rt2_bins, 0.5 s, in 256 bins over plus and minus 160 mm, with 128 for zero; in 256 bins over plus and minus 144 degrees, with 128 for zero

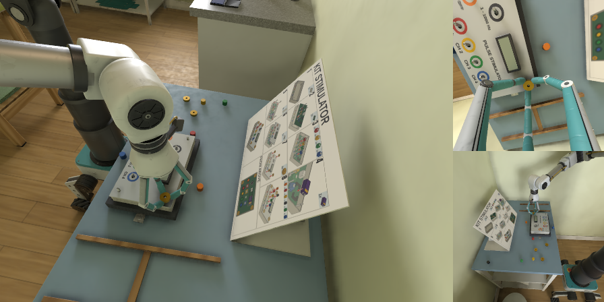R 485 -404 62, 0 1 -100, 71 -71 -1, 18, tips 0 -14 199, 12 7 198, -16 8 199. Base. Camera 627 -631 557, -4 62 -78, 98 16 8

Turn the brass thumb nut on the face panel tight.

0 127 127 128 128 128 74 250 128 125 129 132 129 130 124 132 130 128 128 128
